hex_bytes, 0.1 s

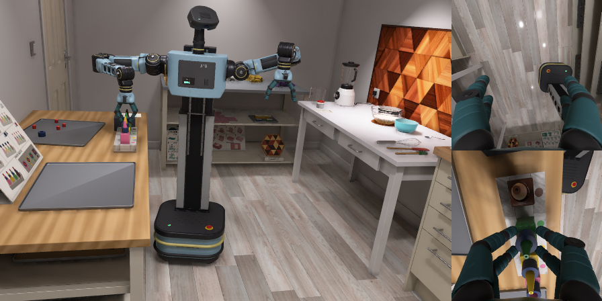R -453 526 1857, 1 100 1, 100 -1 9, 27, tips 19 -22 131, 19 22 131, -19 22 131, -19 -22 132. L 285 359 1815, 0 100 0, -100 0 0, 112, tips 19 66 131, 19 -66 131, -19 -66 131, -19 66 131. Base. Camera 1482, 2 33 94, 100 -7 0

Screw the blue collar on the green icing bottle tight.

80080080080280553AC19800800800800800800800800800800800800800800800800800800000800800800800800800800800800800800800800800800
